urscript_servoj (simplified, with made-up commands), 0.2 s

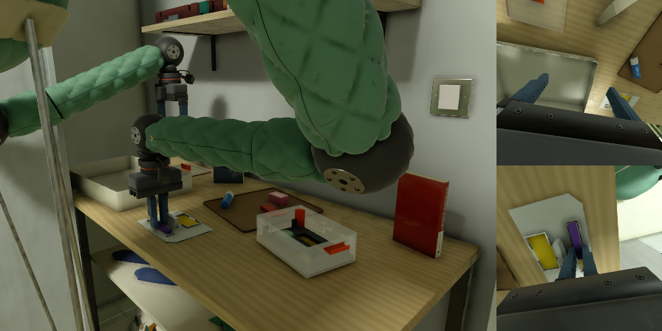R joints 43 2 -94 94 -138 89 7, 430 274 760, 0 -1 -100, -100 4 0, 13. L joints 6 37 3 110 40 -113 11, 623 509 945, 0 0 -100, 0 -100 0, 110. Torso joints 862. Camera 54 -447 1097, 65 71 -25, 73 -68 -1
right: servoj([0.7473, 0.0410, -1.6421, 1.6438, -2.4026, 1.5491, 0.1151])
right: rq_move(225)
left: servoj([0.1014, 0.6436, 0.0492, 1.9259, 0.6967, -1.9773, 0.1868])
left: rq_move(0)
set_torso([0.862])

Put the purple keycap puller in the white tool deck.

right: servoj([0.7459, 0.0442, -1.6419, 1.6449, -2.4063, 1.5403, 0.1138])
right: rq_move(190)
